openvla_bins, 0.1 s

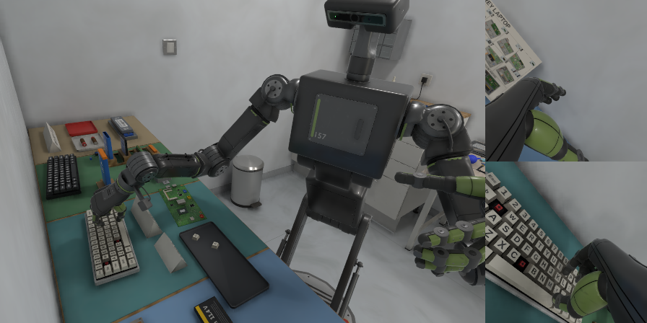R -388 174 859, -20 66 72, -88 20 -43, 18, tips 15 24 125, 15 70 126, 6 44 71, -9 40 64, -21 39 58. L 213 56 361, -97 -2 24, 21 -56 80, 96, tips 15 12 123, 21 -106 124, 4 -106 125, -13 -107 122, -28 -104 102. Base. Camera 633, 8 -88 -46

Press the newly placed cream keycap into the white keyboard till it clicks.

130 128 129 131 129 124 49 128 128 128 128 128 128 128 128 128 128 128 129 128 128 128 128 128 128 128 128 128 255 128 128 128 128 128 128 128 128 128 128 128 128 128 128 128 128 128 128
